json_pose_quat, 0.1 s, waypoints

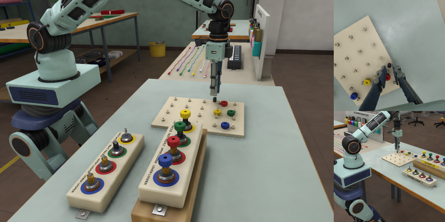R 597 154 926, 0 0 -100, 21 98 0, 22. Base. Camera 661 -720 1277, -26 85 -46, 96 27 -3
{"arm": {"position": [0.597, 0.154, 0.926], "rotation": [0.002, -0.108, -0.994, 0.002], "gripper": 0.022}, "base": [0.000, 0.000, 0.000]}

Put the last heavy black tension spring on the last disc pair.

{"arm": {"position": [0.597, 0.153, 0.921], "rotation": [-0.001, -0.107, -0.994, -0.001]}}
